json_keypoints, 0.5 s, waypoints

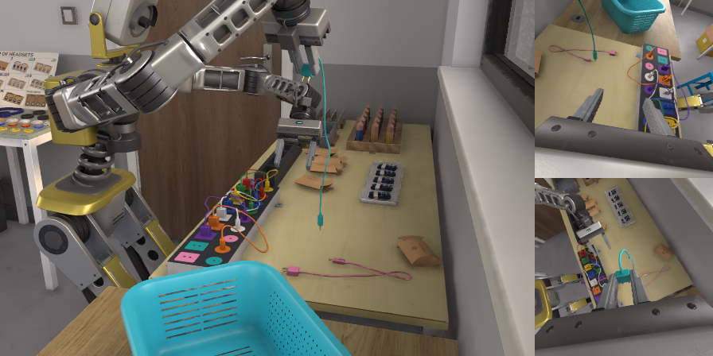R 534 -161 1177, 14 54 -83, 96 -27 -2, 22. L 470 47 909, -3 -76 -64, -100 3 0, 70. Base. Camera 699 -1176 1320, -22 91 -34, 97 23 0
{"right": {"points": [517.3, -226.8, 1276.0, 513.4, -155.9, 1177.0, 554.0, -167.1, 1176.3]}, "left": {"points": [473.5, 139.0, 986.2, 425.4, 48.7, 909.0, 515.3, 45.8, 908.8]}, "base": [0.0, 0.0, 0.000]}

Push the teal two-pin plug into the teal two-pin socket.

{"right": {"points": [514.5, -220.6, 1295.7, 516.6, -143.2, 1203.5, 536.3, -146.3, 1203.5]}, "left": {"points": [521.2, 112.7, 959.3, 473.7, 17.2, 888.2, 563.6, 14.7, 888.3]}, "base": [-0.1, 0.0, 0.000]}
